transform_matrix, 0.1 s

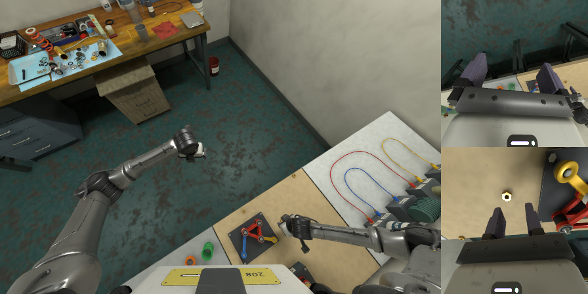R 124 -332 73, 0 0 -100, -55 84 0, 39. L 432 121 266, 0 0 -100, 0 -100 0, 94. Base. Camera 216 -1 927, 37 0 -93, -1 -100 0
right matrix: -0.838 -0.545 0.000 0.124 -0.545 0.838 0.002 -0.332 -0.001 0.002 -1.000 0.073; gripper: 0.039
left matrix: 1.000 0.001 0.000 0.432 0.001 -1.000 0.000 0.121 0.000 0.000 -1.000 0.266; gripper: 0.094
base: 0.000 0.000 0.000

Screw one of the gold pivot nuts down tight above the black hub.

right matrix: -0.719 -0.695 -0.001 0.128 -0.695 0.719 0.002 -0.347 -0.001 0.002 -1.000 0.061
